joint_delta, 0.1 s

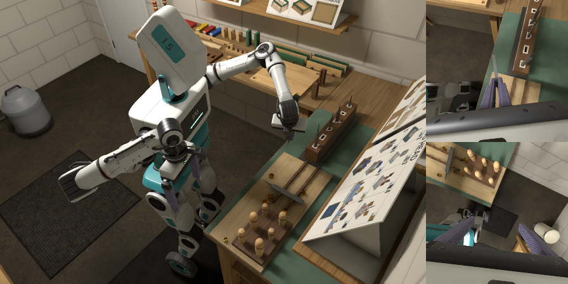R joints -4 118 43 115 133 -108 43, 290 -325 346, 0 0 -100, 1 -100 0, 128. L joints 115 20 -113 86 -74 101 157, 479 189 179, -6 40 -91, 99 15 0, 8. Torso joints 383. Base. Camera 724 -804 1182, -38 60 -71, 89 45 -10

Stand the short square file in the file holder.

R500501500501501500501500 L505523501521496489509492 B500500500
